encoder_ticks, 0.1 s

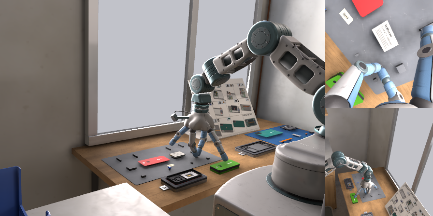R joints 87 -88 48 83 0 49 76, 527 -159 783, 0 0 -100, 26 -97 0, 0, tips 0 -7 158, 115 0 145, 0 9 158, -114 0 146. Torso joints 545. Camera -175 596 1162, 76 -62 -21, -62 -78 5
3041,1047,2596,2990,2044,2608,2912,0,0,-7,158,115,0,145,0,9,158,-114,0,146,545

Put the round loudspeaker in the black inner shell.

3065,995,2552,3008,2044,2633,2940,0,0,-2,155,108,0,150,0,1,154,-109,0,150,544
